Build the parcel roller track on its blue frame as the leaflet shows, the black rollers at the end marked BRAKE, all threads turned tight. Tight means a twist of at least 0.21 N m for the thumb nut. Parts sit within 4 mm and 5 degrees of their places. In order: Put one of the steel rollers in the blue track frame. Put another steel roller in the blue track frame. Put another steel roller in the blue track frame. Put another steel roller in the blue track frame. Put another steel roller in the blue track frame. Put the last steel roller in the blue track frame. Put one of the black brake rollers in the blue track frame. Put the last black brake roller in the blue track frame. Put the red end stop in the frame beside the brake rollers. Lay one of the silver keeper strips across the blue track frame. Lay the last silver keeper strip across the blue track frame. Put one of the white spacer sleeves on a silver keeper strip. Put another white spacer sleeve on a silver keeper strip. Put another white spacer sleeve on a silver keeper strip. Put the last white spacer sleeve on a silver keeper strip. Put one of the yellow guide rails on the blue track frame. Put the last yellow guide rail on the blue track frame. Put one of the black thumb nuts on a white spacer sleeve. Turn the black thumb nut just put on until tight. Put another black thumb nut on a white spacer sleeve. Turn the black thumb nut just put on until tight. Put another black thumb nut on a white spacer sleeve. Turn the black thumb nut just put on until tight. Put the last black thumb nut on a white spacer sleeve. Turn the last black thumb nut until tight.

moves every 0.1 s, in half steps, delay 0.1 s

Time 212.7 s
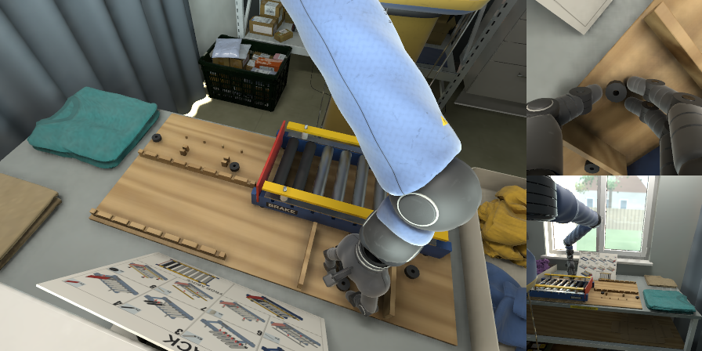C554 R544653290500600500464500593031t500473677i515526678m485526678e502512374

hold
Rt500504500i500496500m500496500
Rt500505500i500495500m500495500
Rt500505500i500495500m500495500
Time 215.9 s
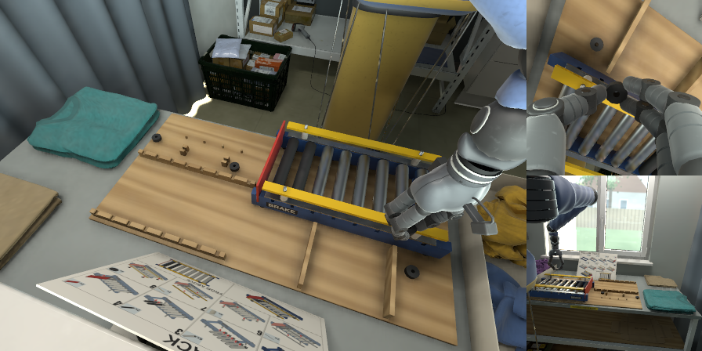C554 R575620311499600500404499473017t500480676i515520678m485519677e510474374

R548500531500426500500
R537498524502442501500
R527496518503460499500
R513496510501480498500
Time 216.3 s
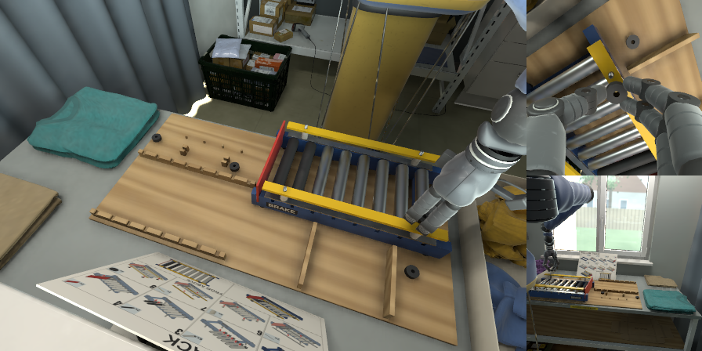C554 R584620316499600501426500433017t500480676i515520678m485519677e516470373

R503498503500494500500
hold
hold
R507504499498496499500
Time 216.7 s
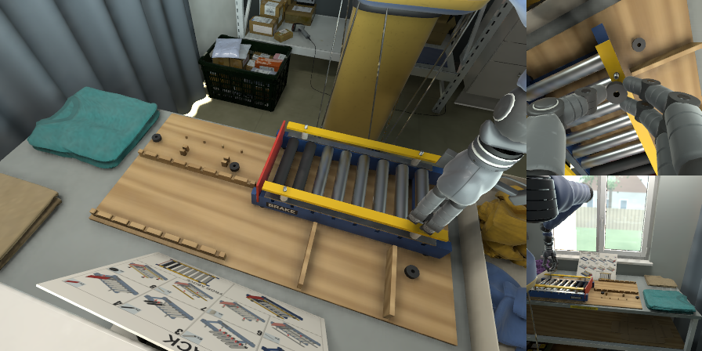C554 R584620316500600501428500431017t500480676i515520678m485519677e516470373

R511510494496492500500
R512514492496492500500
R512514492497492501500
R509512495
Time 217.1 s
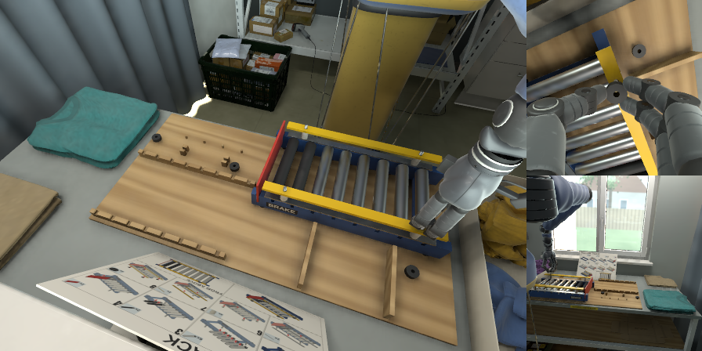C554 R586624314499600498432498427017t500480676i515520678m485519677e519472372

R504512500
R501512503498500499500
R499512502
R502510501
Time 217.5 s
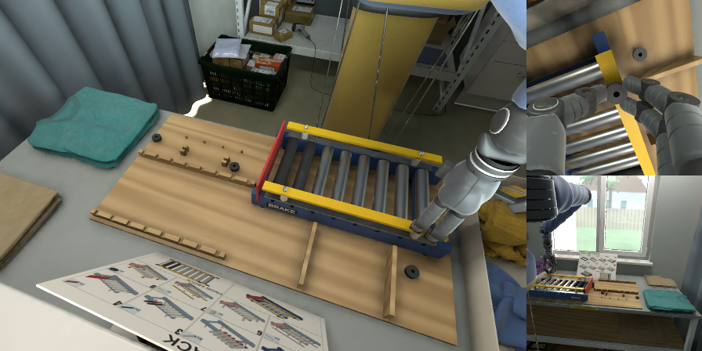C554 R586627314500600498432498426017t500480676i515520678m485519677e519474371

hold
hold
R504498500500536500500t500514495i500488496m500490497
R504498500500572500500t500512496i500490497m500492497
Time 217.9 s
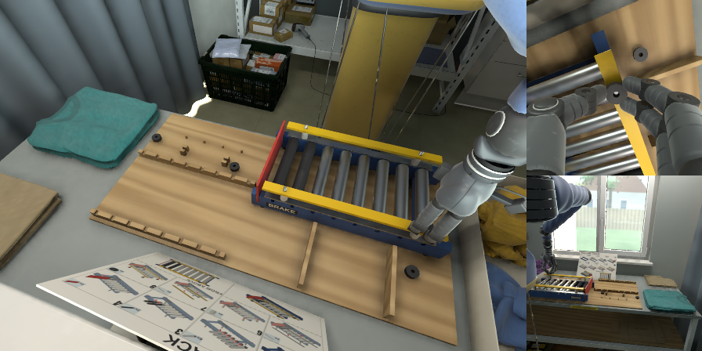C554 R586627314499600498425498434017t500479676i515520678m485519677e518476371

R505498498500590500500t500510497i500491498m500493498
R505498498500598500500t500508497i500493497m500494498
R503498497498600499500t500507498i500494498m500495499
R503498497498602499500t500506498e487542499
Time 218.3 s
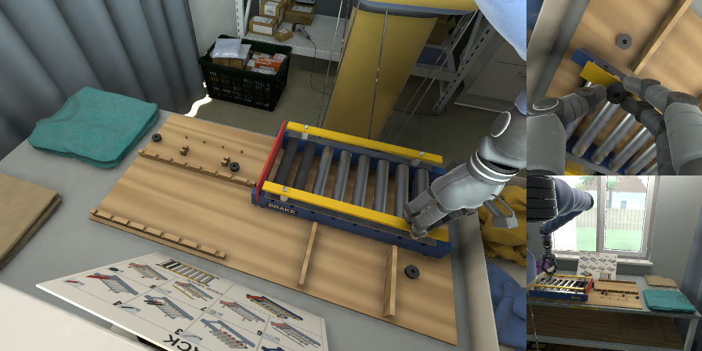C554 R586627314498600499400498500018t500479676i515520678m485519678e513485371

R502498496500602500500
R502498496500602500500t500506498i500494498m500495498
R502498496500602500500t500505498i500495498
R502498496498602499500m500496498
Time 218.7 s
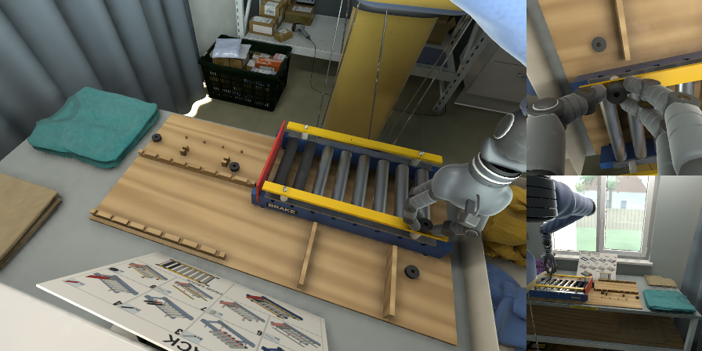C554 R586627313498600500429498571019t500479676i515521678m485520678e510494371

R501498498498600499500i500494498m500495498
R499498497500600500500t500506498i500493498m500494498
R499498497500602500500t500508498i500491498m500492498
R498496499500602500500e490532502
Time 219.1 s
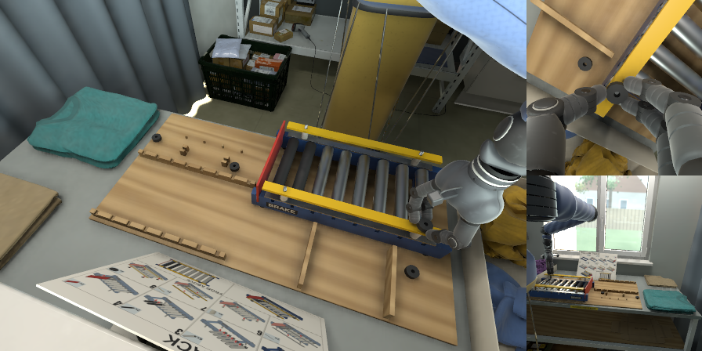C554 R586627313499600502489498599019t500479676i515521678m485520678e508501372

R500496500500598500500i500491497
R500498500500596500500t500506498m500493498
R500498500498598499500t500505498i500493498m500494498
R500496500498598499500t500503499i500495499m500496499
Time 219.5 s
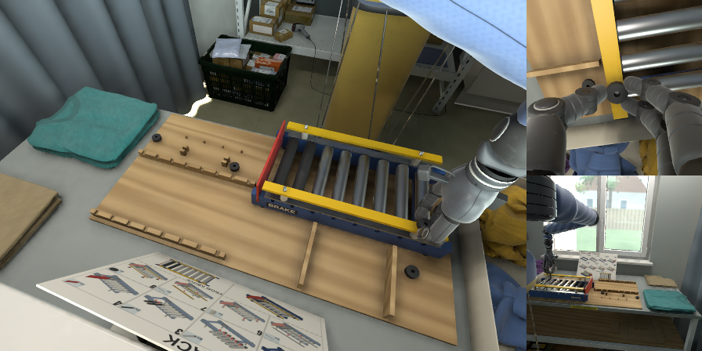C554 R585627313500600502560498580019t500480676i515522678m485520678e505508373

R499496502500598500500t500502499e494530504
R502496501500598500500
R502498501500596500500m500496499
R501496503500594500500i500495498
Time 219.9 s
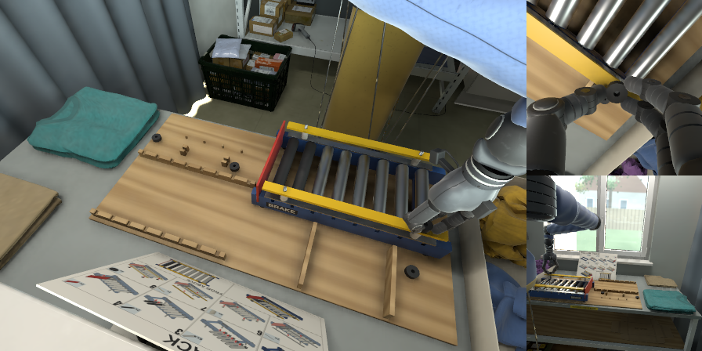C554 R585628313501600502600499509019t500479676i515522678m485520678e501517375

R501496503498594499500m500497499e493528506
R502498501498594499500
R502496501500594500500t500504499
R504496502500594500500i500494499m500497499
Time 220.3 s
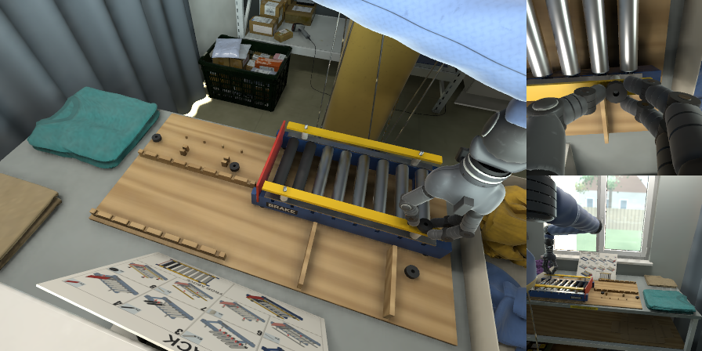C554 R585628314502600500586498449019t500478676i515521678m485519678e500522377

R504496502498592499500t500505498i500494498e498520504
R504496502498592499500i500495498e499512502
R504496502500590500500t500502499i500499499m500499499e499478497
R504496502500584500500t500499500i500501500m500501500e505440489
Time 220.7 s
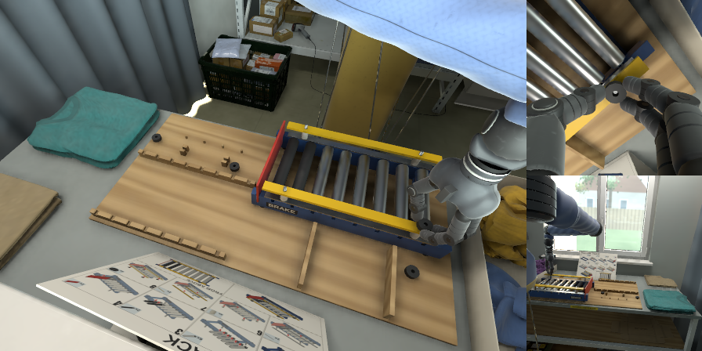C554 R585628314501600499524499403019t500478676i515521678m485519678e499524377

R504496502500556500500t500498500i500502500m500502500e507448490
Rt500497500i500504500m500504500
Rt500497500i500505500m500505500
Ri500503500
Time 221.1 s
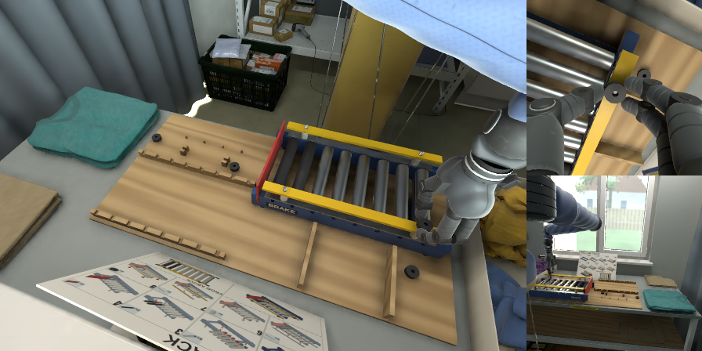C554 R585627314501600499499499400027t500474677i515524678m485522678e500517376

R502498501500498500500m500503500
R504498502499472502500e509474493
R504496502501438503500
R504494502503416503500
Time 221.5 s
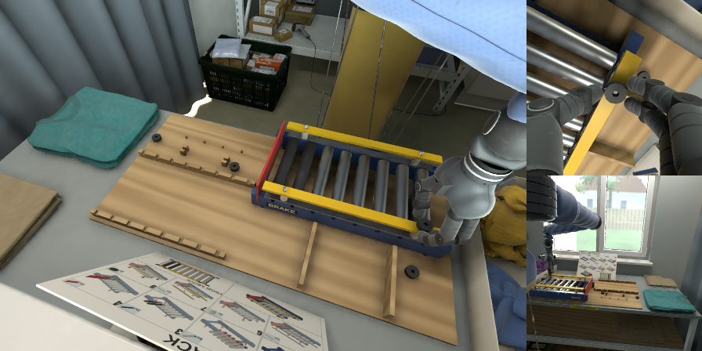C554 R585627314500600499523499403030t500473677i515526678m485525678e502512375

R501498503501408503500e512470492
R500496500499406502500
R500496500500406500500
R503496499500406500500
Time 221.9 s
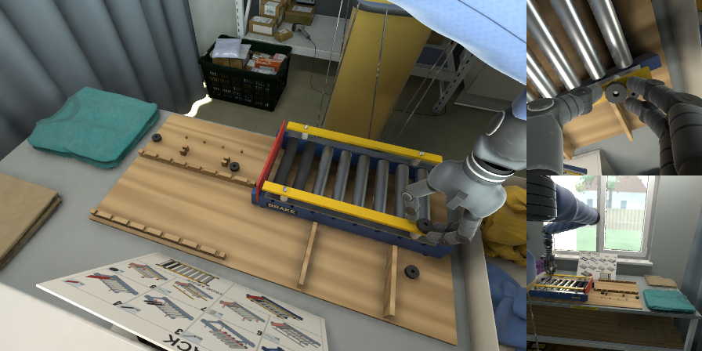C554 R585627314500600499576500435030t500473677i515526678m485525678e503506374

R502498501501404503500e517464492
R503496499499404502500
R503496499500404500500
R502498501502402501500e518468494
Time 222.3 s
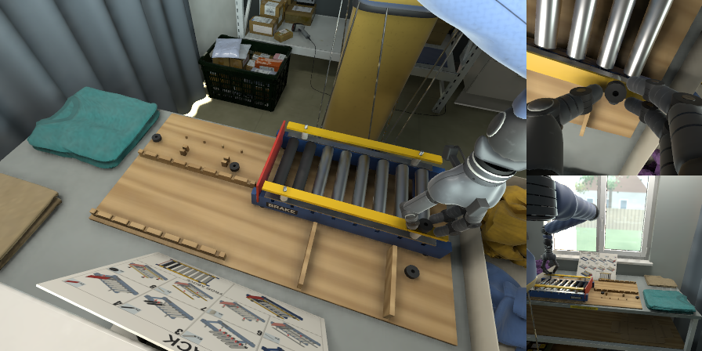C554 R585627313500600500600500503030t500473677i515526678m485525678e506499373

R503498499500402500500
R503496499499402502500e522464494
R502498501499402502500
R504496500500400500500e524464495
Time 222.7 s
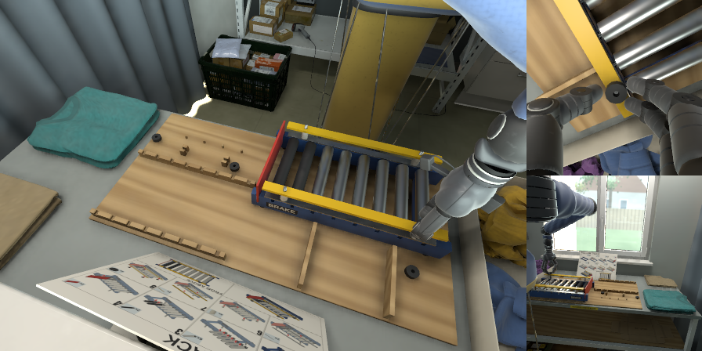C554 R585627313500600500563501578030t500473677i515526678m485525678e510488371

R504498502502400501500
R504496502499402502500
R506498502500402500500e530464495
R504496502500400500500
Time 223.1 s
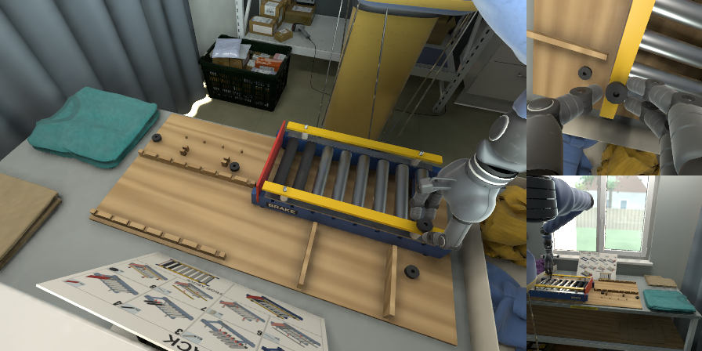C554 R586627313500600500491500600030t500473677i515526678m485525678e517479371

R504496502500398500500
R505498504500398500500e538462497
R504498502500396500500
R503496503500396500500
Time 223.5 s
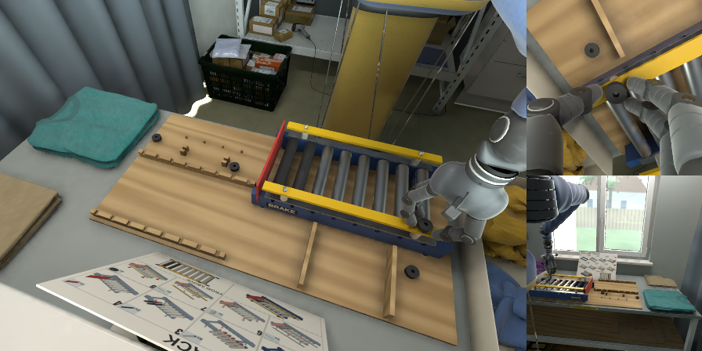C554 R586627313500600500423500563030t500473677i515526678m485525678e525469370

R503498503500398500500
R503498503500396500500e548464499
R502498505499396502500
R503496503499398502500
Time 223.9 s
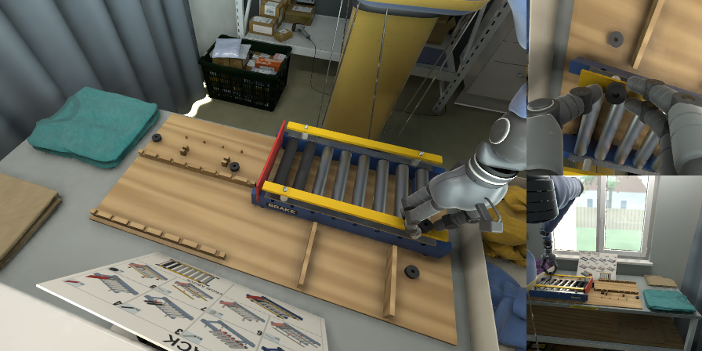C554 R586627313500600500400500498030t500473677i515526678m485525678e532463370

R501496503500402500500e520490500
R499496502500412500500t500501500e479518498
R499498502500440500500t500505500i500495500m500496500e467530497
R501500503500474500500
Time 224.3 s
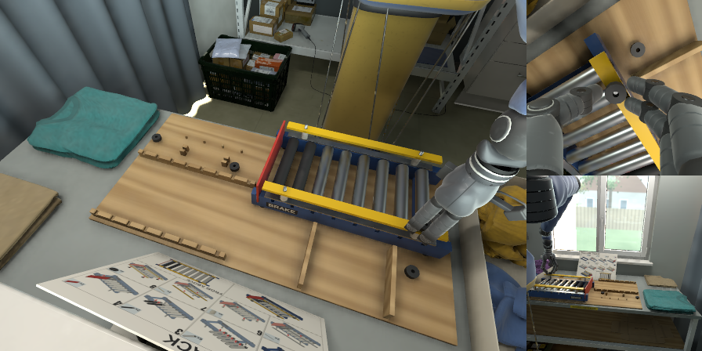C554 R586627314500600500427499432028t500474677i515525678m485525678e534460371

Rt500504500m500496500
Rt500502499i500500499m500501500
R504496502t500505498i500497499m500498499
Rt500510496i500493497m500495498
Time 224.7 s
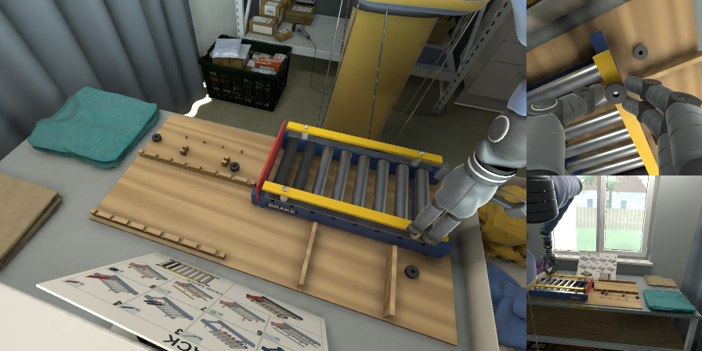C554 R586627314500600500429499430023t500477677i515522678m485522678e534460371

Rt500513495i500490497m500491497
Rt500513495i500490497
R502496501500522500500t500514495i500490497m500492498e476528496
R503496499500556500500t500515494i500489496m500491497
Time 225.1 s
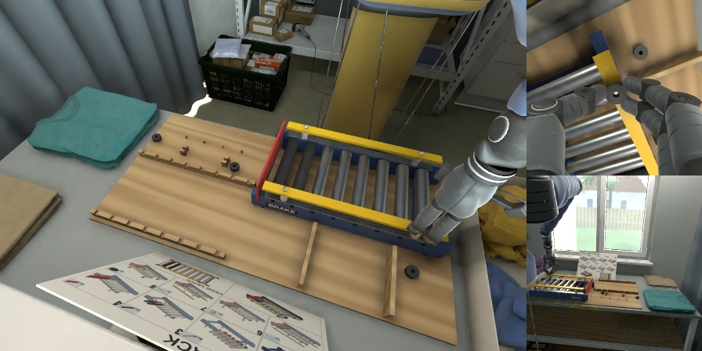C554 R586627314500600500427499431019t500478676i515520677m485520677e534461371

R501496498500584500500t500515494i500488496m500490497
R500496500500598500500m500491497
R500496500500604500500t500514495i500490497
R500496500500602500500m500493498
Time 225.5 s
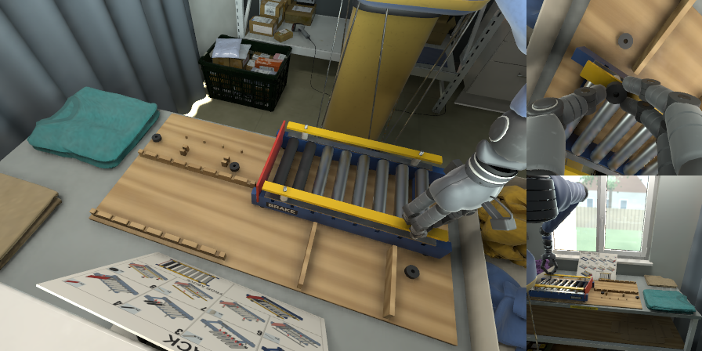C554 R586627313500600500400500500018t500479676i515520677m485519677e522472370

R500496500498600499500t500513495i500491497e467542501
R499496502498600499500
R499496502500600500500t500512496i500492498m500494498
R499496502500600500500t500512496m500495498
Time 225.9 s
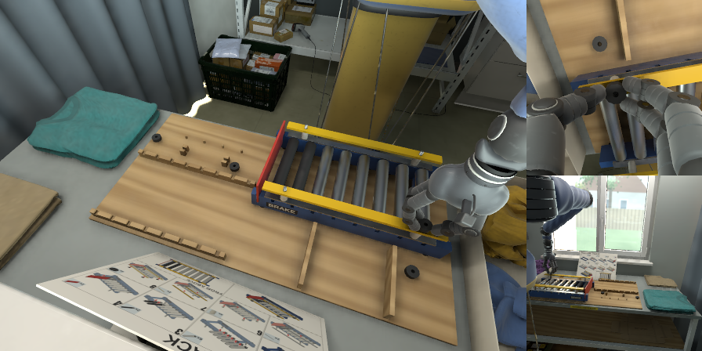C554 R586627313500600500429500570019t500478676i515520677m485519677e515481371

R501496503500600500500i500493498
R500496504500600500500t500511496i500494498e482542501
R500496504500600500500m500496499
R500496504500600500500t500510497i500495498
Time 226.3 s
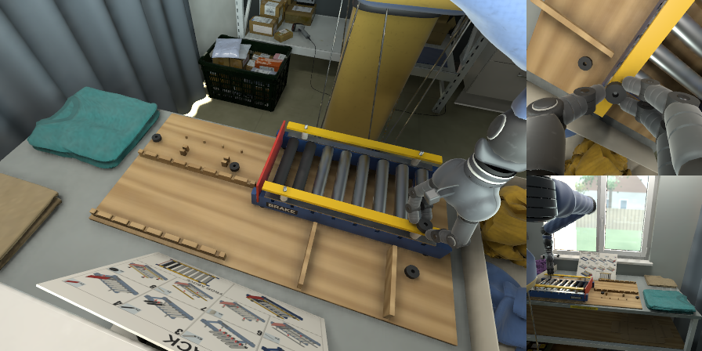C554 R585627313500600500489500599019t500478677i515520678m485519677e510488372

R502496505500598500500
R502496505500596500500t500509497m500496499e486538503
R502496505500596500500i500496499m500497499
R502496505500596500500t500508497
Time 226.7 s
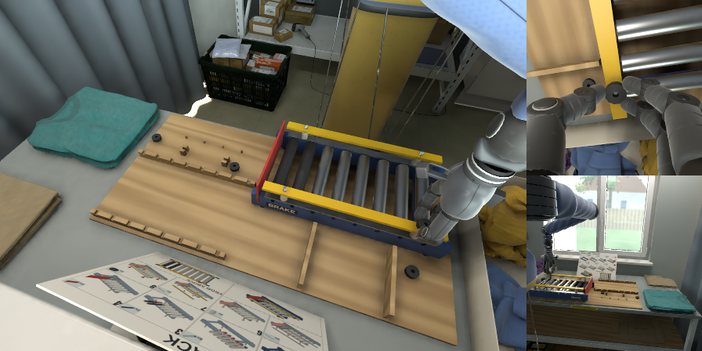C554 R585627313500600500560501580019t500478677i515520678m485520678e506497373

R504496506500596500500e493538501
R504498506500596500500m500497499
R505496504500596500500t500507498i500497499e497532503
R505496504501596498500
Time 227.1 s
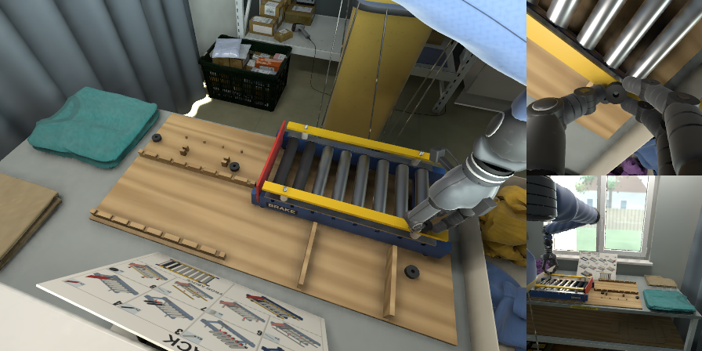C554 R585628314499600500598501518019t500478677i515520678m485520678e503505374

R507498505501596498500
R507496505500596500500
R506496502500596500500t500506498e499528502
R507496503500596500500t500505498m500497499
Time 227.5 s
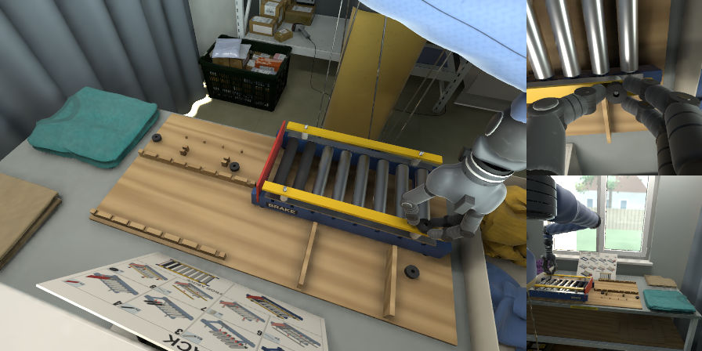C554 R585628314500600500579500439020t500478677i515521678m485520678e502514375

R507496503500594500500i500497499
R506496500500594500500t500504498m500498499e501522503
R506496500500592500500t500502499i500499499m500499499e506484496
R506498500500584500500t500499500i500501500m500501500e513448490
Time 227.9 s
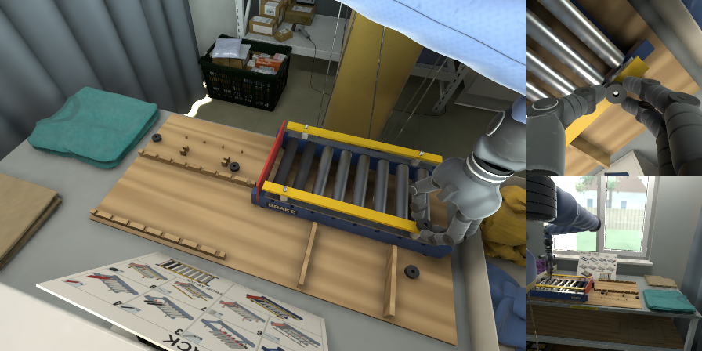C554 R586628314500600500518500402020t500477677i515520678m485521677e502516375

R504496502498554499500t500498500i500502500m500502500e508454492
R504496502498520499500t500497500i500504500m500503500
R501498503500504500500t500497500i500505500m500504500
Ri500503500
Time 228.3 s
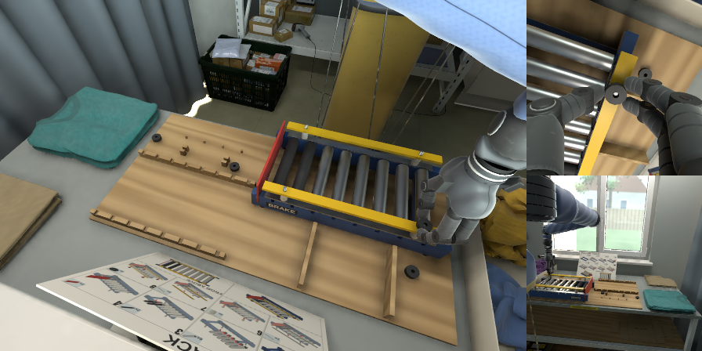C554 R586627314500600500494500400027t500474677i515524678m485524678e503509374

R502498501500498500500
R502498501500470500500e512462492
R499498502500436500500e514442493
R500496500500416500500
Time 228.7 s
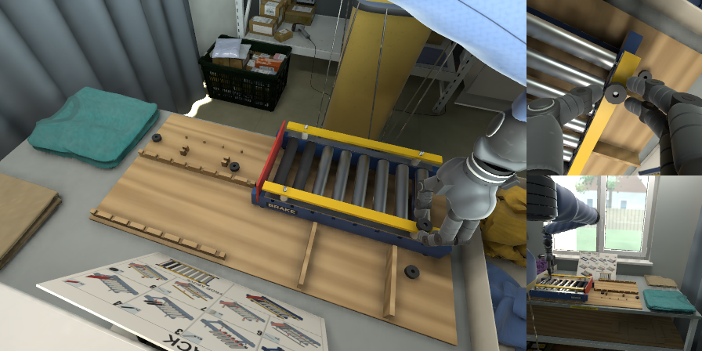C554 R585627314500600500518500402030t500473677i515525678m485525678e505502373

R499500502499408502500e512470497
R499498502499408502500
R500494500500412500500i500501500e512470497
R501494498502416501500e508480497
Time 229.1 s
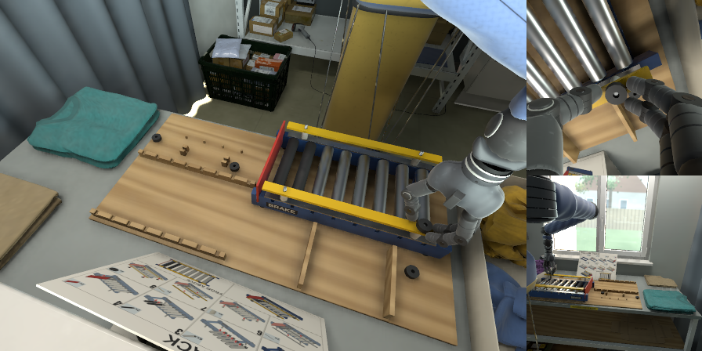C554 R585628314500600500577500436031t500472677i515525678m485525678e507495372

R503498499500414500500
R502500501499410502500
R502496501499406502500
R502496501501402503500e524464495
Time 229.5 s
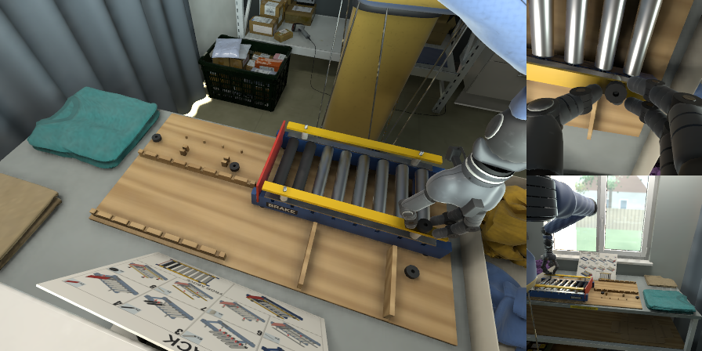C554 R585628313500600500600500500031t500472677i515526678m485525678e509490372

R504496500500400500500
R504496500500400500500e528462495
R502498501500400500500
R504496500500400500500e535462495
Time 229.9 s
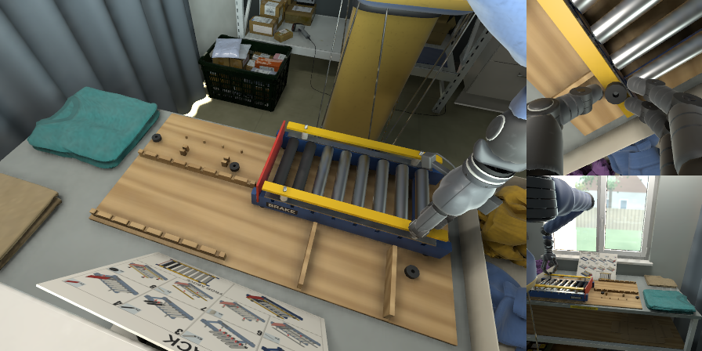C554 R585627313500600500571500570031t500472677i515526678m485526678e515480371

R504498502499400502500
R504496500499400502500
R504496500500398500500e541464496
R504498502500396500500
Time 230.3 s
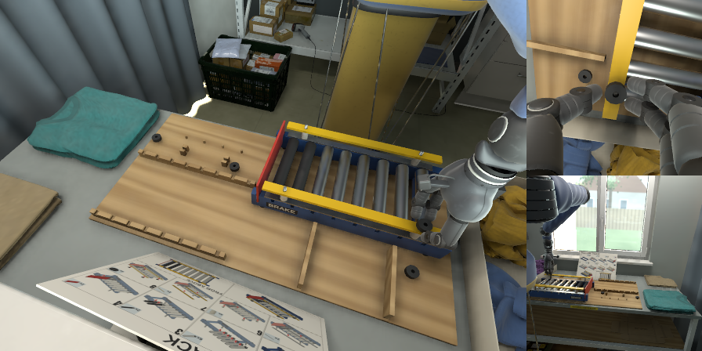C554 R585628313500600500511500599031t500472677i515526678m485526678e521473370

R504496502500396500500
R503498503500396500500e548464499
R503498503500396500500
R505496504499396502500
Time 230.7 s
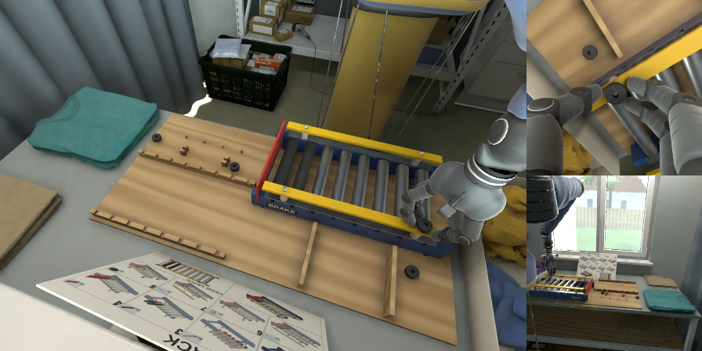C554 R586628313500600500428500569031t500472677i515526678m485526678e534461371

R503498503499398502500
R502496501500404500500e529488499
R503498503500408500500e507502499
R501498503500408500500e499508497
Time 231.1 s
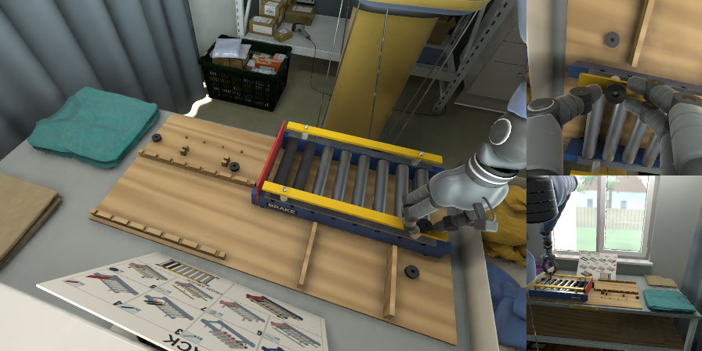C554 R586627313500600500400500510031t500472677i515526678m485526678e541457371

R501498503500408500500e497508497
R501496503500412500500e499508497
R503496503499416502500t500503499i500499500m500499500e499508497
R503496503499442502500t500506499i500496500m500496500
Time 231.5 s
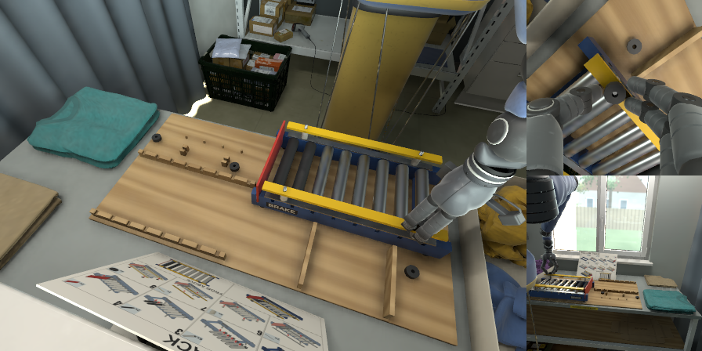C554 R586627313500600499422499437030t500473677i515526678m485525678e540456371

R501498503502478501500
Rt500504500i500496500m500496500
R502498501500500500500t500501500i500500499m500501500
Rt500506498i500496499m500497499
Rt500512495i500492497m500492497
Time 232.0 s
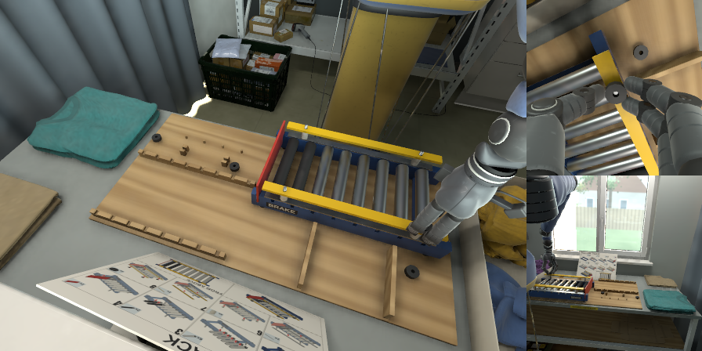C554 R586627314500600500429500430022t500477677i515522677m485522677e541456371

Rt500518493i500488496m500488496
R502498501500502500500e493512497
R502496501500526500500i500488497m500490497e467528497
R500496500500560500500
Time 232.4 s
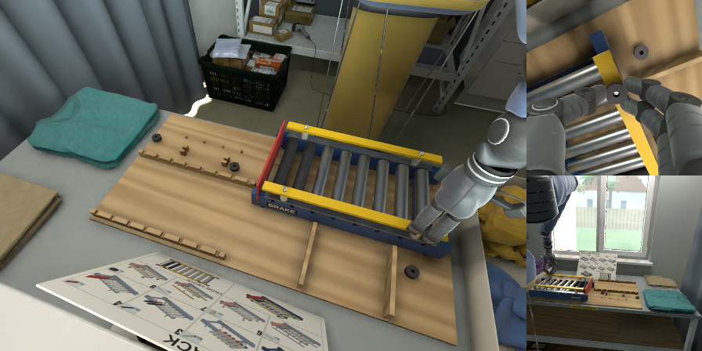C554 R586628314500600500427500432018t500479676i515521677m485519677e540456371

R501496498500586500500t500515494i500489496
R501496498500598500500t500514494i500490496m500492497
R500496500500604500500t500514495i500491497m500493498
R500496500499606502500t500513495i500492497
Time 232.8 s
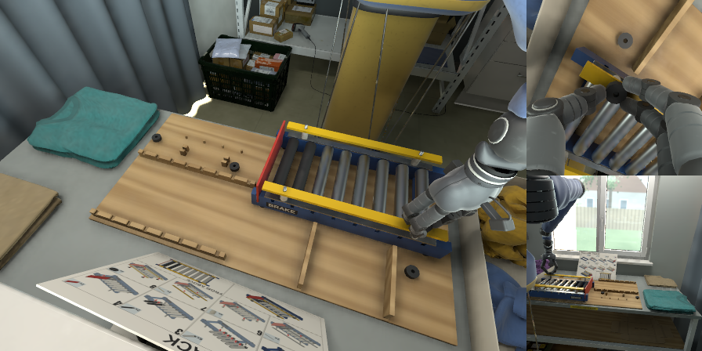C554 R586628313500600500400500502018t500478676i515520677m485519677e527467370

R500496500499606502500
R499496502498604499500t500513495i500493498m500494498e463546500
R499496502498602499500
R499496502500600500500t500512496
